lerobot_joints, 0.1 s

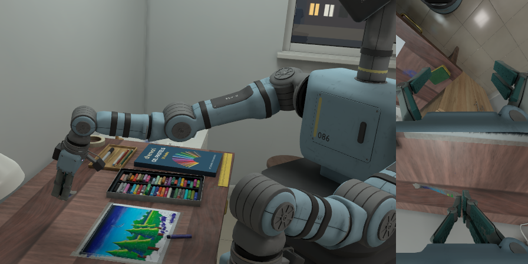R joints 61 30 32 3 -80 16, 530 -534 91, 17 -30 -94, 66 74 -11, 1. L joints 70 0 45 0 -115 0, 553 212 180, 0 0 -100, 0 100 0, 120. Torso joints 290. Camera 905 528 653, -58 -75 -32, -80 60 7
{"right_j1.pos": 60.9, "right_j2.pos": 29.8, "right_j3.pos": 32.2, "right_j4.pos": 2.5, "right_j5.pos": -79.9, "right_j6.pos": 16.0, "right_grip.pos": 1, "left_j1.pos": 70.2, "left_j2.pos": 0.0, "left_j3.pos": 44.7, "left_j4.pos": -0.1, "left_j5.pos": -115.0, "left_j6.pos": 0.0, "left_grip.pos": 100, "t1.pos": 289.7}

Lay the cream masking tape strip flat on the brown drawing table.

{"right_j1.pos": 57.8, "right_j2.pos": 27.4, "right_j3.pos": 31.8, "right_j4.pos": 0.7, "right_j5.pos": -75.0, "right_j6.pos": 21.2, "right_grip.pos": 0, "left_j1.pos": 70.2, "left_j2.pos": 0.0, "left_j3.pos": 44.8, "left_j4.pos": -0.1, "left_j5.pos": -115.1, "left_j6.pos": 0.0, "left_grip.pos": 100, "t1.pos": 289.7}
